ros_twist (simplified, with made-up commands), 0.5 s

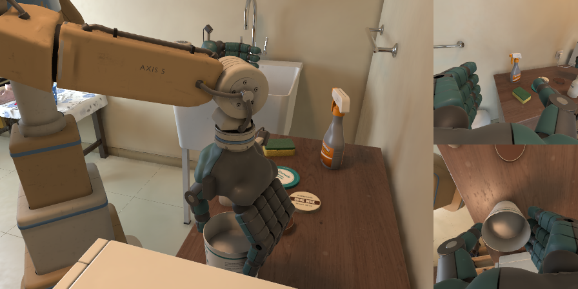R 292 -655 117, -1 -1 -100, 51 -86 0, 92, tips 0 -60 180, 43 58 184, 14 58 184, -14 58 184, -43 58 184. L 647 -69 233, 49 -87 -8, -87 -49 0, 125, tips 0 77 180, 43 -74 184, 14 -74 184, -14 -74 184, -43 -74 184. Camera 82 -1032 523, 38 80 -47, 90 -44 -1

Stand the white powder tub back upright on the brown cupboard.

right_twist: {linear: {x: 0.003, y: -0.002, z: 0.000}, angular: {x: 0.00, y: 0.00, z: 0.00}}
right_gripper: {position: 0.094}
right_thumb: {thumb_x: 0.000, thumb_y: -0.052, thumb_z: 0.004}
right_index: {index_x: 0.000, index_y: 0.024, index_z: 0.000}
right_middle: {middle_x: 0.000, middle_y: 0.024, middle_z: 0.000}
right_ring: {ring_x: 0.000, ring_y: 0.026, ring_z: 0.000}
right_little: {little_x: 0.000, little_y: 0.024, little_z: 0.000}
left_twist: {linear: {x: 0.001, y: -0.001, z: -0.001}, angular: {x: 0.00, y: 0.00, z: 0.00}}
left_gripper: {position: 0.126}
left_thumb: {thumb_x: 0.000, thumb_y: 0.000, thumb_z: 0.000}
left_index: {index_x: 0.000, index_y: 0.000, index_z: 0.000}
left_middle: {middle_x: 0.000, middle_y: 0.000, middle_z: 0.000}
left_ring: {ring_x: 0.000, ring_y: 0.000, ring_z: 0.000}
left_little: {little_x: 0.000, little_y: 0.000, little_z: 0.000}
